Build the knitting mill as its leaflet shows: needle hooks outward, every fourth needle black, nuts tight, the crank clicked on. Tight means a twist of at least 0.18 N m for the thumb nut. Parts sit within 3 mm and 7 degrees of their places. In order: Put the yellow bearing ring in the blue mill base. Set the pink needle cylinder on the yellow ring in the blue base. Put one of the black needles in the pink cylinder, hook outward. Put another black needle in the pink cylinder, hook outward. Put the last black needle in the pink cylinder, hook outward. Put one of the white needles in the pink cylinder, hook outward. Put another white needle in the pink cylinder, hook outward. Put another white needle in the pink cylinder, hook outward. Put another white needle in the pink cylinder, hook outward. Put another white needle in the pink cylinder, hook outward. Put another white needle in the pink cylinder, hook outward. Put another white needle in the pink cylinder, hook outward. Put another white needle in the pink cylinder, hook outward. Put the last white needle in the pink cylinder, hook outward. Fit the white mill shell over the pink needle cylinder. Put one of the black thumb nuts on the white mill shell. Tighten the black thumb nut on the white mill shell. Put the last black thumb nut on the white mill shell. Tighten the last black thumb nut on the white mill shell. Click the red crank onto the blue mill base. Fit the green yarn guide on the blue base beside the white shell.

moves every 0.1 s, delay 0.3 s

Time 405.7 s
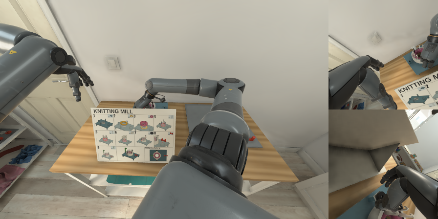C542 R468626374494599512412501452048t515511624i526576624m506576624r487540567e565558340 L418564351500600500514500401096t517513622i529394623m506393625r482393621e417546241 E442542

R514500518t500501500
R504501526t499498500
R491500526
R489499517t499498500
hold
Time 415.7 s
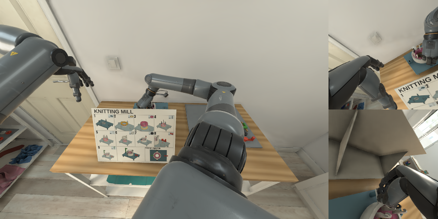C542 R471627378491599510426500433017t515528623i525562625m506561624r487540560e562563342 L418565351500600500514500401096t517513622i529394623m506393625r482393621e417546241 E442542

R499500500500513500500r500501499
R499499500501513500500t509532487r500501499
R499499500500513500500e506484498
R499499501500513500500
R499499500500512500500
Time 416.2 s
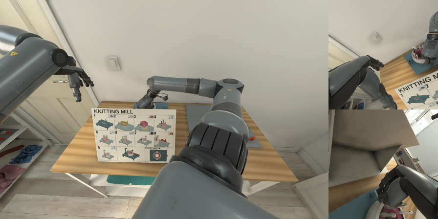C542 R471627378492599512414499449016t513528623i525561624m506561624r487541557e566558340 L418565351500600500514500401096t517513622i529394623m506393625r482393621e417546241 E442542

R500500501501513500500
R500500501501513500500
R499499500500510500500
hold
Rt511533487r500501500
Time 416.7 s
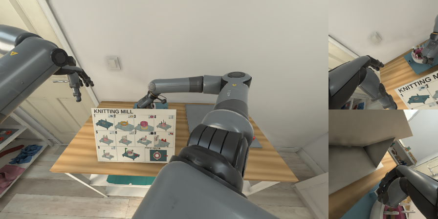C542 R471627378496599514404500473016t514528623i525562624m506561624r487542557e568551339 L418564351500600500514500401096t517513622i529394623m506393625r482393621e417546241 E442542

hold
hold
R500500501500497500500t505517495i499491497m500492496
R500500501500493500500t499500500i500499500m500500501r500499500
R501500500500490500500t499499500i500501500m500501500
